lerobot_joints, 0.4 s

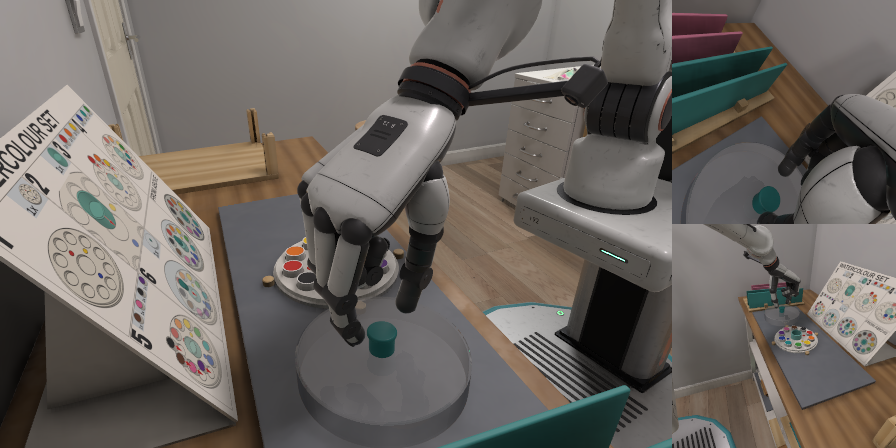R joints -14 17 98 -15 32 1, 704 165 94, 0 0 -100, 99 15 0, 27, tips 21 32 176, 22 101 178, 9 62 106, -14 58 94, -30 56 85. Torso joints 380. Camera 895 442 367, -42 -78 -47, -87 49 -4
{"j1.pos": -13.5, "j2.pos": 17.0, "j3.pos": 98.4, "j4.pos": -14.6, "j5.pos": 32.1, "j6.pos": 1.4, "grip.pos": 20, "thumb_x.pos": 21.1, "thumb_y.pos": 32.5, "thumb_z.pos": 176.5, "index_x.pos": 21.6, "index_y.pos": 100.8, "index_z.pos": 177.9, "middle_x.pos": 9.1, "middle_y.pos": 61.7, "middle_z.pos": 105.5, "ring_x.pos": -14.2, "ring_y.pos": 57.6, "ring_z.pos": 93.9, "little_x.pos": -30.3, "little_y.pos": 55.5, "little_z.pos": 84.6, "t1.pos": 379.5}

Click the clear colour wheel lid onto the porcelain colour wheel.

{"j1.pos": -13.5, "j2.pos": 18.4, "j3.pos": 100.2, "j4.pos": -14.2, "j5.pos": 28.6, "j6.pos": 3.0, "grip.pos": 13, "thumb_x.pos": 21.2, "thumb_y.pos": 39.9, "thumb_z.pos": 176.5, "index_x.pos": 21.1, "index_y.pos": 93.7, "index_z.pos": 178.0, "middle_x.pos": 9.1, "middle_y.pos": 61.9, "middle_z.pos": 105.8, "ring_x.pos": -14.3, "ring_y.pos": 57.6, "ring_z.pos": 93.5, "little_x.pos": -29.3, "little_y.pos": 55.0, "little_z.pos": 83.8, "t1.pos": 379.5}
